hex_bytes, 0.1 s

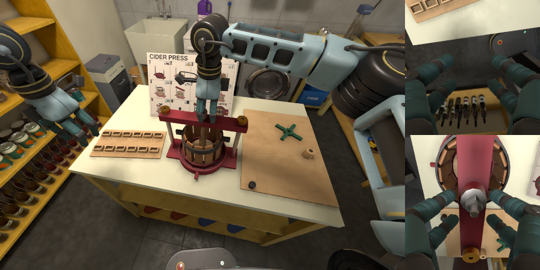R 18 338 376, 0 100 1, 15 -1 99, 39, tips 19 -27 131, 19 28 131, -19 27 131, -19 -27 131. L -324 317 268, 0 100 0, 94 0 -34, 43, tips 19 30 131, 19 -30 131, -19 -29 131, -19 29 131. Base. Head -4 50. Camera 1422, 0 77 64, 100 0 0

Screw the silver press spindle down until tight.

7FB83980380A806537A708008008008008008008008008008008008008008008008008008009CF800800800800800800800800800800800800800800800800800
